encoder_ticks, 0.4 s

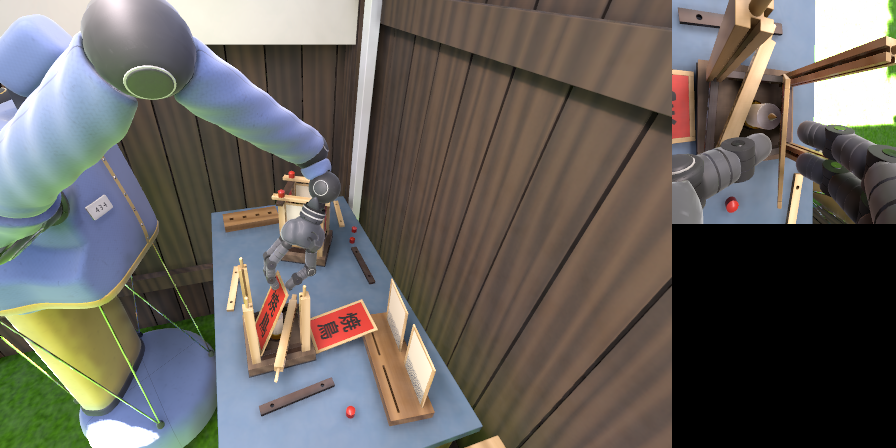R joints 132 11 -139 107 -73 49 -37, 635 -175 992, -38 -35 -86, -86 -21 46, 21, tips 0 -22 176, 15 21 178, -15 22 178. Torso joints 591. Base. Camera 735 -776 1626, 4 80 -60, 100 -1 5
3551,2172,464,3263,1213,2600,1625,21,0,-22,176,15,21,178,-15,22,178,591,0,0,2048

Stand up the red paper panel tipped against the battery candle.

3547,2175,464,3268,1215,2595,1629,19,0,-22,177,15,20,178,-15,20,178,591,0,0,2048
